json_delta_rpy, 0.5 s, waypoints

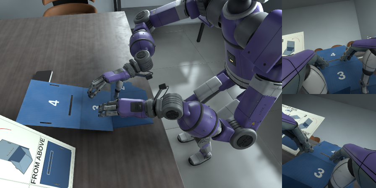R 606 -26 45, 55 28 -79, 83 -2 56, 96, tips 18 -10 122, 21 106 124, 4 106 125, -12 107 122. L 581 54 52, 43 -49 -76, -85 4 -52, 96, tips 16 6 124, 21 -106 124, 4 -106 125, -13 -107 122. Base. Camera 641 478 600, -24 -63 -74, -94 34 2

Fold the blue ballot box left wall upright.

{"right": {"position": {"x": -0.1, "y": -0.7, "z": -6.0}, "rotation": {"roll": -0.3, "pitch": -0.3, "yaw": 0.1}, "thumb": {"thumb_x": -4.6, "thumb_y": -6.1, "thumb_z": -2.8}, "index": {"index_x": 0.0, "index_y": -0.1, "index_z": 0.0}, "middle": {"middle_x": -0.1, "middle_y": -0.1, "middle_z": 0.1}, "ring": {"ring_x": 0.0, "ring_y": 0.1, "ring_z": 0.0}}, "left": {"position": {"x": 9.8, "y": 15.5, "z": 24.5}, "rotation": {"roll": 3.2, "pitch": -0.4, "yaw": -2.9}, "thumb": {"thumb_x": -1.3, "thumb_y": 2.1, "thumb_z": -1.2}}}
